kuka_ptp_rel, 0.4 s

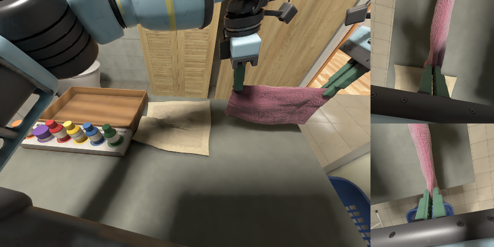R joints 136 45 -80 79 105 -102 124, 581 -278 169, -1 21 -98, 100 9 1, 5. L joints 142 4 -89 66 -69 88 -21, 562 -58 169, 1 -21 -98, -100 -9 1, 4. Torso joints 298. Base. Head 11 49. Camera 223 15 376, 65 13 -75, 20 -98 0

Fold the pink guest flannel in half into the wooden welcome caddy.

R: PTP_REL {A1 0.96, A2 -0.64, A3 0.58, A4 -1.15, A5 0.29, A6 -1.40, A7 -0.02}
R: GRIP(0.0)
L: PTP_REL {A1 0.93, A2 -0.41, A3 0.68, A4 -1.28, A5 0.53, A6 1.29, A7 -0.42}
L: GRIP(0.0)
